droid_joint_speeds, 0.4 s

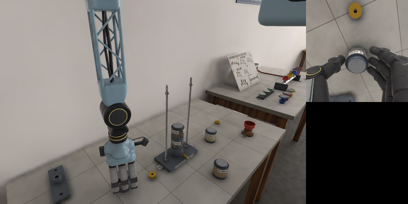R joints -22 81 0 98 -61 0 -82, 570 211 50, 1 0 -100, -97 25 -1, 59, tips 0 -42 176, 30 39 178, 0 40 179, -30 40 178. Torso joints 890. Base. Camera 107 344 568, 79 -46 -42, -51 -86 -2

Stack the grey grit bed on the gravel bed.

[0.00, 0.00, 0.00, 0.00, 0.00, 0.00, 0.00, 0.68, 0.000, 0.009, 0.000, 0.000, -0.015, 0.000, 0.000, -0.002, 0.000, 0.000, -0.014, 0.000, 0.000, 0.000, 0.000, 0.000]
